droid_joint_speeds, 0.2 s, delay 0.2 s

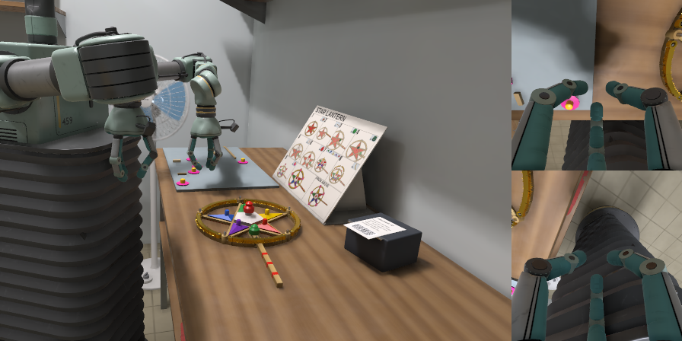R joints 99 19 -85 143 -113 107 62, 267 -60 149, 0 0 -100, -89 -46 0, 31, tips 0 -24 147, 20 12 146, -21 12 146. L joints 103 66 -109 139 -122 94 16, 341 276 87, 5 -5 -100, 88 -47 7, 27, tips 0 22 146, 19 -11 147, -19 -11 147. Torso joints 310. Base. Camera 698 -838 418, -17 94 -28, 98 19 6

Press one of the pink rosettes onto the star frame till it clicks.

[0.00, 0.00, 0.00, 0.00, 0.00, 0.00, -0.01, 0.78, 0.000, 0.000, 0.000, 0.000, 0.000, 0.000, 0.000, 0.000, 0.000, 0.13, 0.80, -0.02, 0.01, -0.16, 0.44, -0.87, 0.80, 0.000, 0.000, 0.000, 0.000, 0.000, 0.000, 0.000, 0.000, 0.000, 0.000, 0.000, 0.000, 0.00]
